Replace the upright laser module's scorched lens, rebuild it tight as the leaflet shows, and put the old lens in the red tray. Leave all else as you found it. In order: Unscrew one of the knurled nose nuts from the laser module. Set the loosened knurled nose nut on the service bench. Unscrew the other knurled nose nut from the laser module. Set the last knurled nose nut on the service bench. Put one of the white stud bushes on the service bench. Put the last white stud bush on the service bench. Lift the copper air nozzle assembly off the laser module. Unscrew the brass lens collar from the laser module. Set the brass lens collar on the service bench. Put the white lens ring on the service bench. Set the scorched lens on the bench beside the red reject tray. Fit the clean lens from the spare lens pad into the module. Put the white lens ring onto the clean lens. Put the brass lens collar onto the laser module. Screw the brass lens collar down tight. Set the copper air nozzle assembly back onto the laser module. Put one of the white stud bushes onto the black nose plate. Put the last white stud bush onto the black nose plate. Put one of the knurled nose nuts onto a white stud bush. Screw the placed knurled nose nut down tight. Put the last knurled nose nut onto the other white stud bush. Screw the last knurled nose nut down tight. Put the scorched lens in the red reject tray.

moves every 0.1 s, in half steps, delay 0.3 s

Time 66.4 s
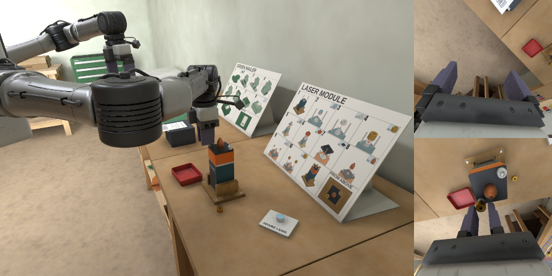C523 R497578431500600500520500402022e470527354 L421540501500600500578500437094e353504545

R509500512500622500500
R510500510500620500500
R512500508500608500500
R511500504500592500490
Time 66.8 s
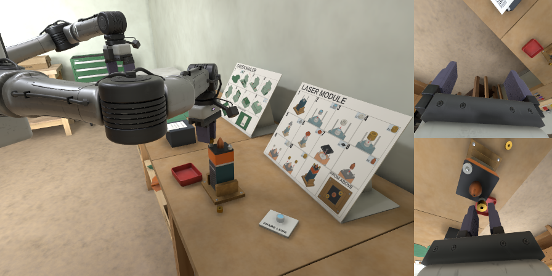C523 R498577434500600500437500422022e472527357 L421540502500600500578500437094e353504545

R506500501500560500500
R502500500500520500500
R496500499500460500500
R489500496500408500500
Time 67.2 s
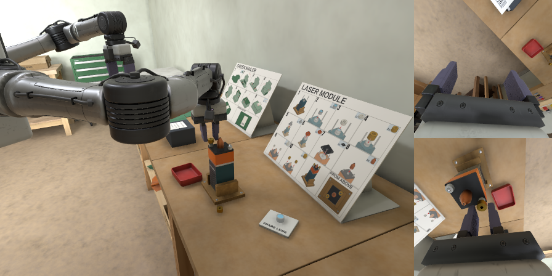C523 R500577436500600500401500484020e473528358 L421540502500600500578500437094e353504545

R488500492500384500493e496494489
R490500490500380500500e497492488
R491500488500380500500
R495500487500380500500
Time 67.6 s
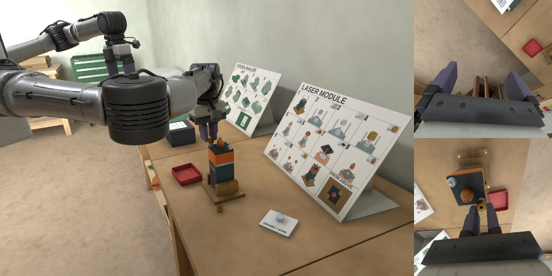C523 R499577435500600500414500448017e472528358 L421540501500600500578500437094e353504545

R499500484500380500500
R501500485500380500500
R503500487500390500500
R506500489500408500510
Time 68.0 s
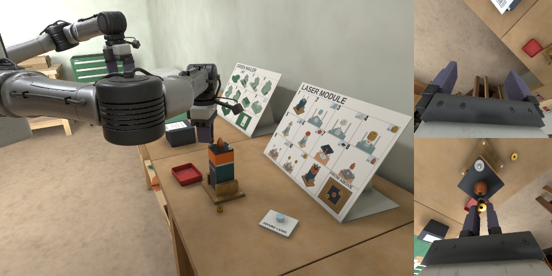C523 R497577433500600500484500401017e471527356 L421540501500600500578500437094e353504545

R505500493500440500505
R502500498500480500500
R499500504500540500500
R496500511500590500500
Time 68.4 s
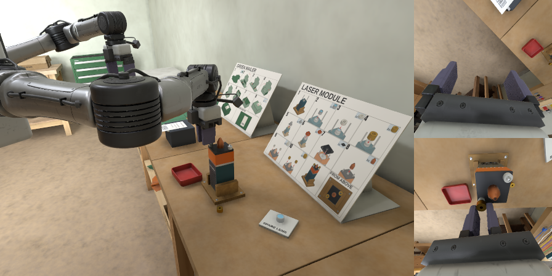C523 R498577430500600500554500416017e470527353 L421540501500600500578500437094e353504545

R495500515500616500500
R498500517500622500500
R503500516500622500500e509496512
R507500513500620500500e509496514
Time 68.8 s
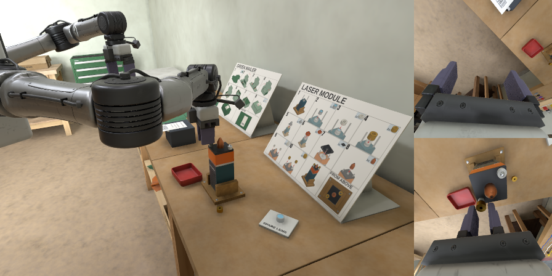C523 R497577431500600500520500402022e470527354 L421540502500600500578500437094e353504545

R511500512500620500500e507498513
R510500510500620500500e507502513
R510500508500608500500e504502511
R511500504500592500490e504502507
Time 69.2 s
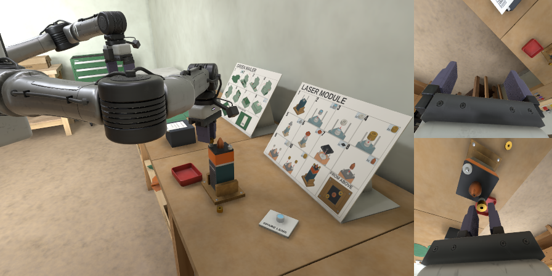C523 R498577434500600500437500422022e472527356 L421540502500600500578500437094e353503545

R507500503500560500500e503500503
R502500502500528500500
R500500500500510500500
hold
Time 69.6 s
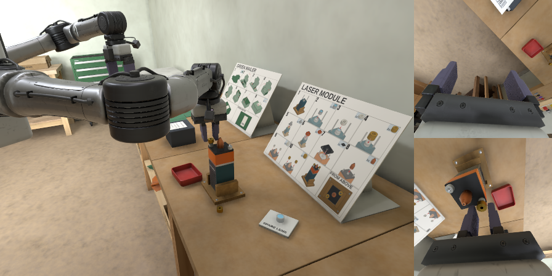C523 R500577436500600500402500478022e473527358 L421540502500600500578500437094e353504545

hold
R500500500500498500493
R500500500500498500504
hold
hold
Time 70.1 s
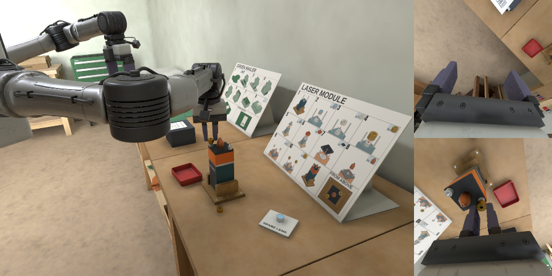C523 R500577436500600500400500492017e473527359 L421540502500600500578500437094e353504545

R495500497500452500500
R489500496500402500500
R488500492500382500500
R490500490500380500500
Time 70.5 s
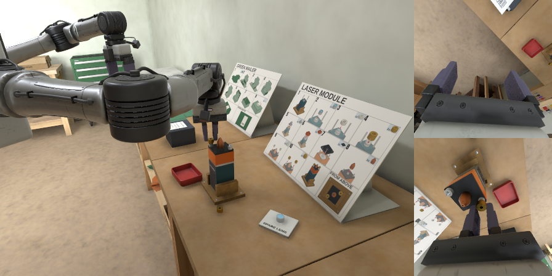C523 R500577436500600500401500488016e473527359 L421540502500600500578500437094e353504545

R493500487500380500500
R495500487500378500500
R497500484500378500500
R501500485500380500500
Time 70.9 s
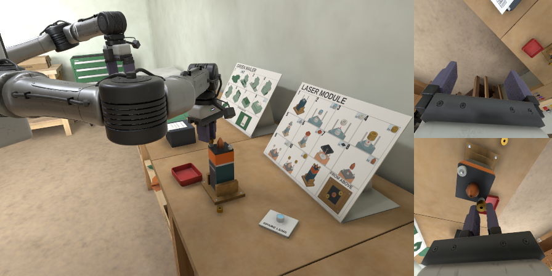C523 R498577434500600500444500417016e472527357 L421540501500600500578500437094e353504545

R503500487500392500500
R504500489500408500510
R503500493500440500506
R502500498500480500500
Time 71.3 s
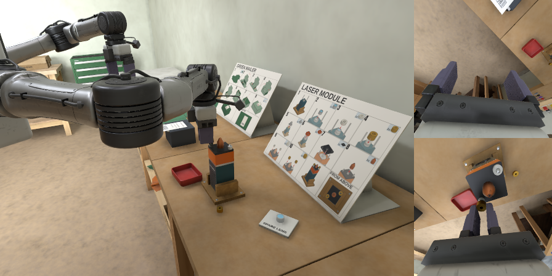C523 R497577431500600500527500404016e470527354 L421540501500600500578500437094e353504545

R499500504500540500500
R496500511500592500500e506496509
R495500515500616500500e508496510
R499500516500620500500e509498512
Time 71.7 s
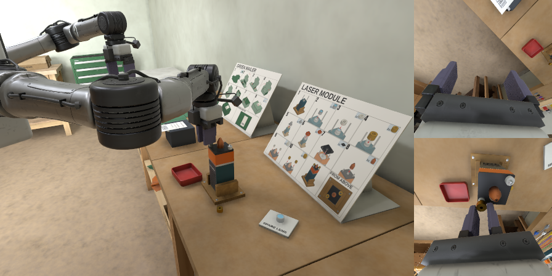C523 R498577430499600500555500417022e470527353 L421540502500600500578500437094e353504545

R503502514500620500500e509500514
R505500513498622500500
R509500512500622500500
R511500512500618500500
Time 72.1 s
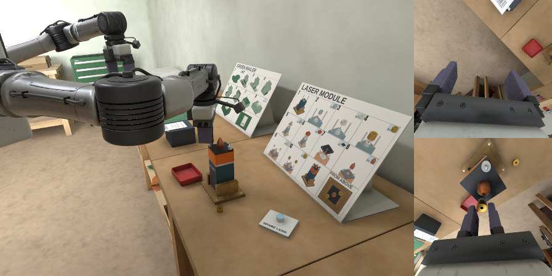C523 R497577433500600500476500403022e471527355 L421540502500600500578500437094e353504545

R512500508500608500500
R511500504500594500490
R506500501500560500500
R502500500500520500500
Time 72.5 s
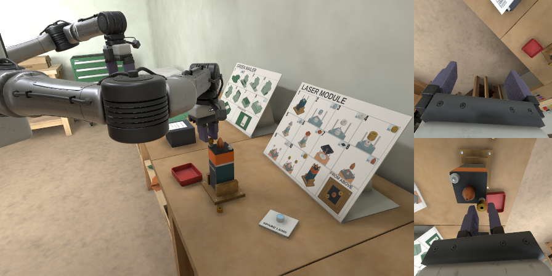C523 R499577435500600500411500455022e472527358 L421540502500600500578500437094e353504545

R496500499500460500500
R489500496500410500500
R488500492500384500500
R490500490500378500500
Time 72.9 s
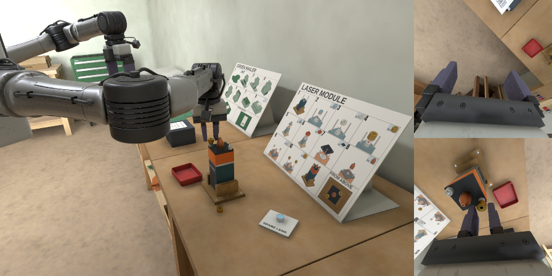C523 R500577436500600500401500485018e473527359 L421540501500600500578500437094e353504545

R491500488500378500493
R495500485500380500500
R499500484500380500500
R501500485500380500500
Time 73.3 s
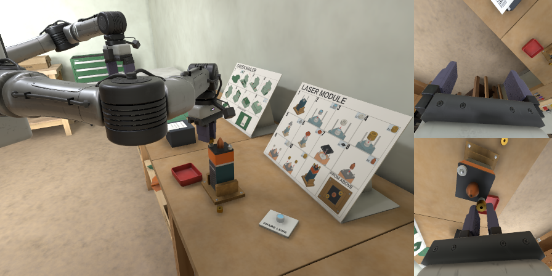C523 R498577434500600500444500417017e472527357 L421540501500600500578500437094e353504545

R503500487500390500500
R506500489500408500510
R505500493500442500505
R502500498500480500500
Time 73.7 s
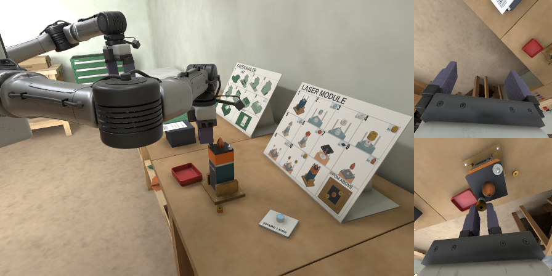C523 R497577431500600500527500404017e470527354 L421540501500600500578500437094e353504545

R499500504500538500500e503492503 Le500502500
R496500511500590500500
R497498515500616500500
R498500517500622500500
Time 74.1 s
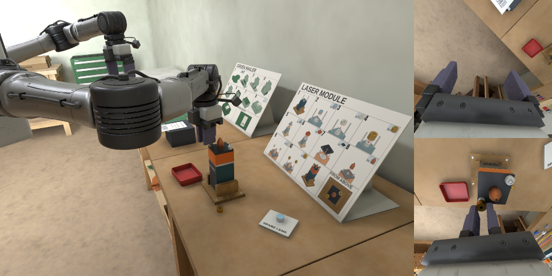C523 R498577430500600500555500417021e470527353 L421540502500600500578500437094e353504545

R501500516500622500500
R507500513500622500500
R511500512500622500500
R510500510500618500500
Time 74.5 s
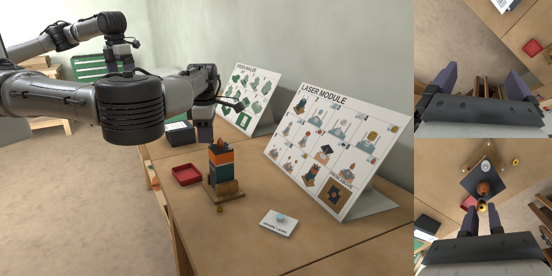C523 R497577433500600500476500403022e471526355 L421540502500600500578500437094e353504545

R510500508500608500500
R511500504500592500490
R509500502500560500500
R502500502500520500500
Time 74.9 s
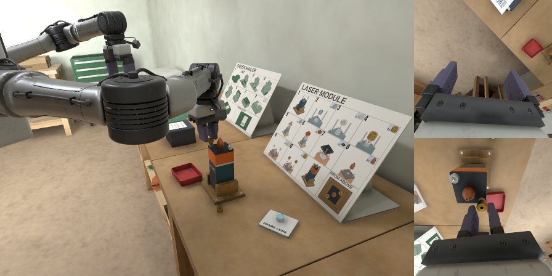C523 R499577435500600500416500446022e472527358 L421540502500600500578500437094e353504545

R496500499500460500500e502494498
R489500496500408500500
R488498492500384498493
R490498490500380500504
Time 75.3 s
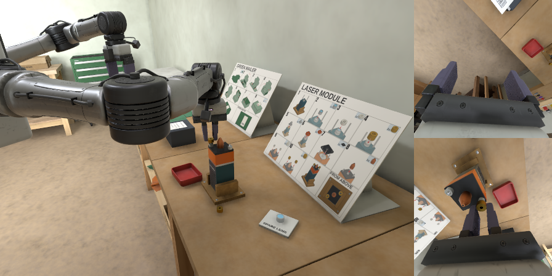C523 R500577436500600500401500485017e473528359 L421540501500600500578500437094e353504545

R493498487500380500500
R495498485500378500500
R499498484500378500500
R501496485500382500500
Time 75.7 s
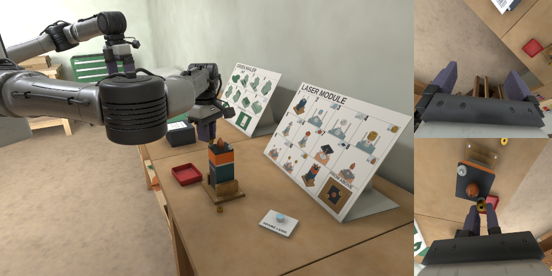C523 R498577434500600500444500417016e472527357 L421540502500600500578500437094e353504545

R505496487500392498500
R506498489500408500500
R505500493500440500500
R502500498500472500500
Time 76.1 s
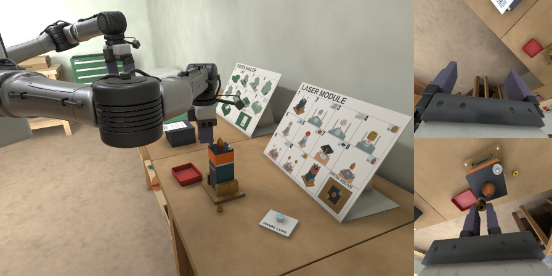C523 R497577431499600500527500404016e470527354 L421540501500600500578500437094e353504545

R502500500500490500500
hold
R500500500
hold
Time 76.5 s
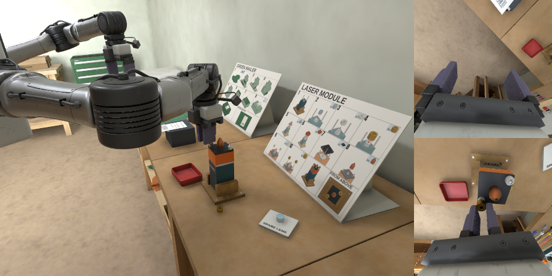C523 R498577430500600500559500420016e470527353 L421540502500600500578500437094e353504545

R500498500500502500500
R497486497500510500500
R492476491500522500500
R484486481500544498500
R478506472500566500500
R472526465500580500500
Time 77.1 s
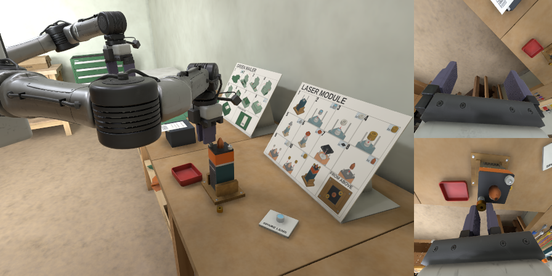C523 R498576429499600500558500419016e470527353 L421540502500600500578500437094e353504545

R472538463500586500500
R474546465500586500500
R476552466500586500500
R478558466500584500500e480502474 Le502500500
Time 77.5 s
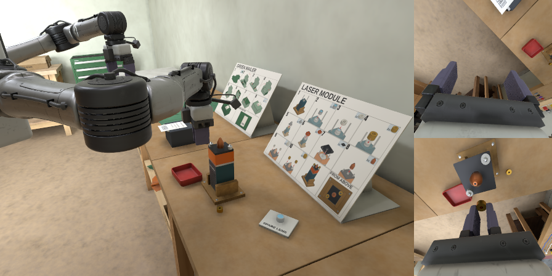C523 R494575425500600500526500404016e466525347 L421540502500600500578500437094e353504545

R480564465500582500500e483504477
R483572469500576500500e486504485
R485584468500568500500
R490590480500546500500
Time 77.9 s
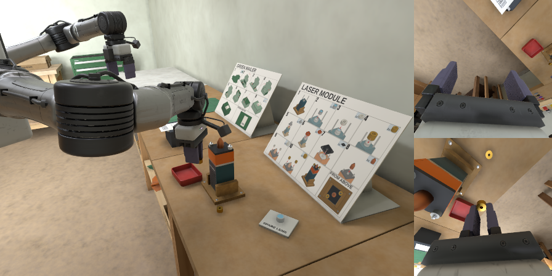C523 R488587417500600500458500409016e462525341 L421540502500600500578500437094e353504545

R496590491500522500500
R500572498500508500500
R500552500
R500532500
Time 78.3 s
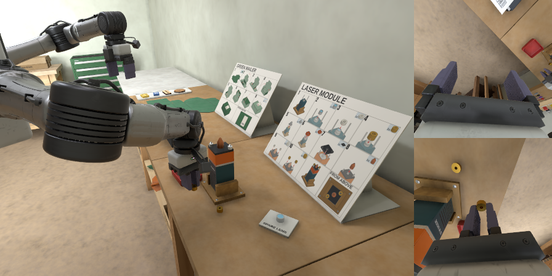C523 R485604411500600500421500439016e461526340 L421540501500600500578500437094e353504545

R500520500500498500512
R500510500
hold
hold
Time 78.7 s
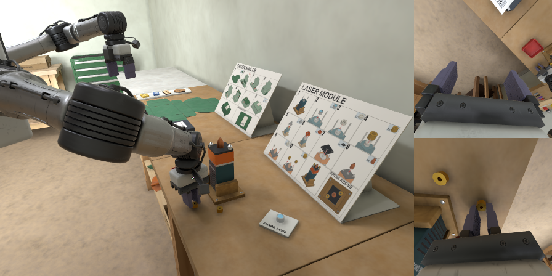C523 R485616410500600500419500441016e464528344 L421540502500600500578500437094e353504545

hold
hold
hold
hold
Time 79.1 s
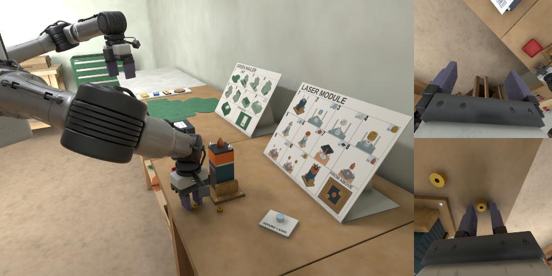C523 R485618410500600500419500441028e464529344 L421540501500600500578500437094e353504545

R500478500
R500450502500498500496
R503420505500492500500
R506402511500484500500
R511394522500470500500
R517396529500458500500
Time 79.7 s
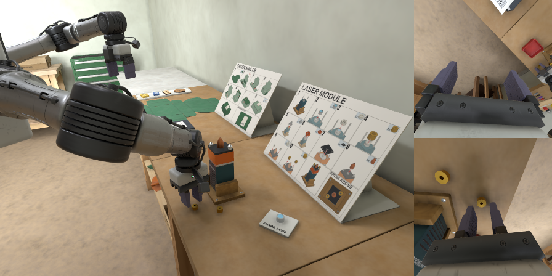C523 R485613411500600500420500440028e463527342 L421540502500600500578500437094e353504545

R520406537500446500500
R523418542500436500500
R529434547500428502500
R531448551500426502500
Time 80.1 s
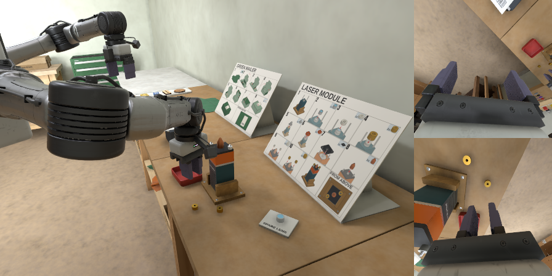C523 R487592414500600500433500426024e461525340 L421540501500600500578500437094e353504545

R531464549500426500500
R528480543500430498500
R521500532500448498500e521500532
R515512521500466500500e515500523
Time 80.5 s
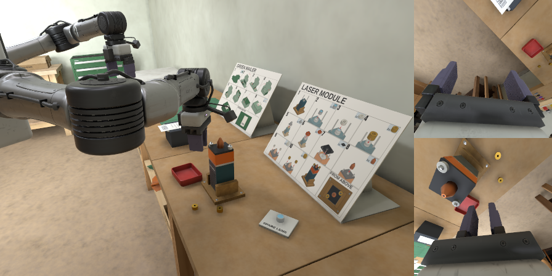C523 R493577424499600500477500403024e466526347 L421540501500600500578500437094e353504545

R508512510500484500500e508500510
Re503502503
R500500500500500500500
hold
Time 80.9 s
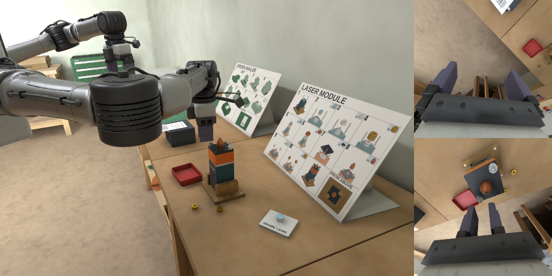C523 R498575431500600500516500401024e470526354 L421540502500600500578500437094e353504546

R500502500
R500512498
R500524498
R500526500
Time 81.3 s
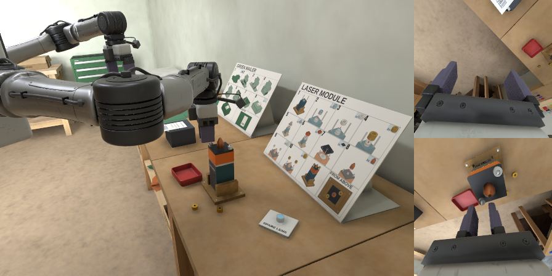C523 R498576431500600500518500402024e471526354 L421540502500600500578500437094e353504545

R500520500500500500485
R500510500
R500504500
hold
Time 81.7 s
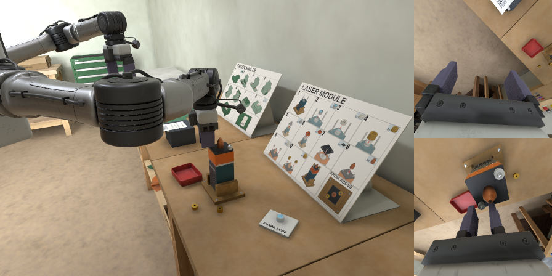C523 R498580431500600500518500402024e471527355 L421540502500600500578500437094e353504545

hold
hold
hold
R500500500500500500496
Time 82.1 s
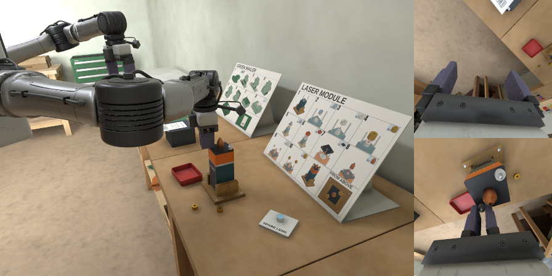C523 R498581431500600500518500402012e471527355 L421540502500600500578500437094e353504545

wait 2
R500480500
R499464496500502500500
R496468474500508500500
R493492450500514500500
R488522425500520500500
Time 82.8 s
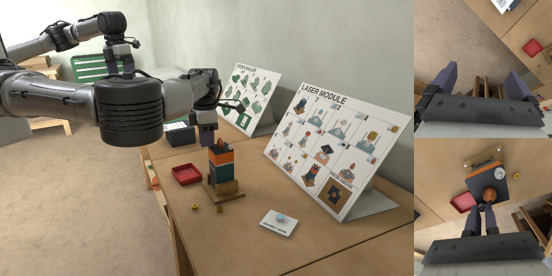C523 R498579431500600500518500402012e471527355 L421540502500600500578500437094e353504545

R485548409500524500500
R484570407500526500500
R485584411500524500500e455494444
R488598423500520500500e467498462
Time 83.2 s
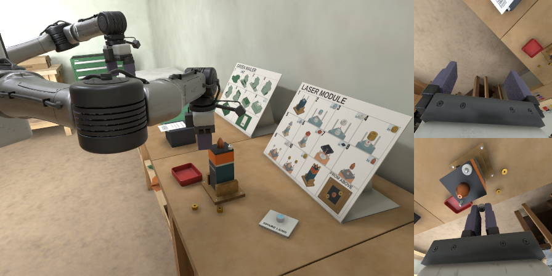C523 R496579420500600500507500400012e466525346 L421540502500600500578500437094e353504546

R490604437500518500500e483500479
R494600454500512500500e500500498
R498590470500508500500e510504510
R497570486e514508515
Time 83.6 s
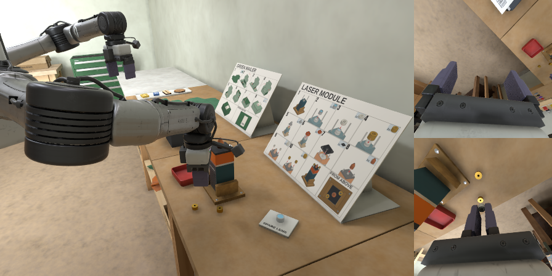C523 R493598402500600500490500400012e457524335 L421540501500600500578500437094e353504545

R499550494500502500500e514510515
R500532498e509506512
R500520500500500500512e506504509
R500510500e503502503
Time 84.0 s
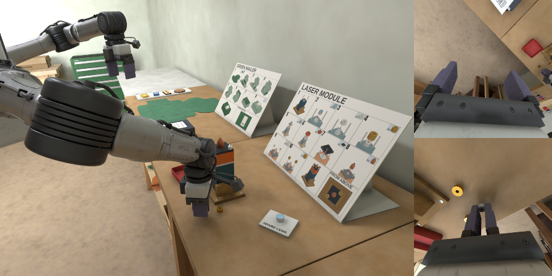C523 R492615396500600500485500401012e458525336 L421540502500600500578500437094e353504545

Re500502502
hold
hold
hold
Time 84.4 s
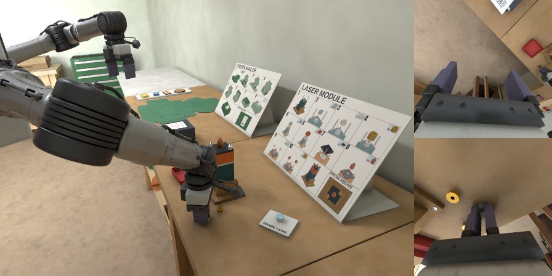C523 R492619396500600500485500401012e459526338 L421540502500600500578500437094e353504545

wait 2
R500478500
R502452502
R508424507500502500500
R514406517500504500500
